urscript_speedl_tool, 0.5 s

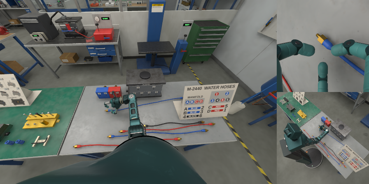R -246 715 395, -63 77 -3, 77 63 3, 32, tips 0 -24 136, 21 12 136, -21 12 136. Base. Camera 767, 0 78 63, 100 0 0

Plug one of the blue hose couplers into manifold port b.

speedl(in_tool([-0.001, -0.005, 0.075, 0.02, -0.01, -0.02]), a=5)
rq_move(199)
set_thumb([0.000, 0.000, 0.000])
set_index([0.000, 0.000, 0.000])
set_middle([0.000, 0.000, 0.000])
set_base([0.000, 0.000, 0.000])
